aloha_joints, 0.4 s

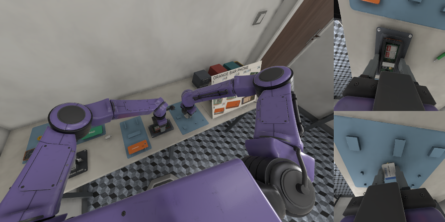R joints 108 44 39 101 -77 -65 -40, 498 -296 871, 8 -18 -98, 91 41 0, 33. L joints 95 -6 58 75 85 72 -28, 460 -85 884, 0 0 -100, 99 12 0, 58. Torso joints 825. Base. Head -17 54. Camera 120 -22 1531, 56 -17 -81, -29 -96 0
[1.653, -0.096, 1.021, 1.303, 1.479, 1.250, -0.489, 0.61, 1.881, 0.768, 0.680, 1.765, -1.349, -1.142, -0.699, 0.35, 0.825, 0.000, 0.000, 0.000, -0.299, 0.950]

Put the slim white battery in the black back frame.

[1.664, -0.092, 1.026, 1.314, 1.481, 1.256, -0.487, 0.57, 1.882, 0.769, 0.680, 1.766, -1.349, -1.143, -0.699, 0.32, 0.825, 0.000, 0.000, 0.000, -0.300, 0.950]
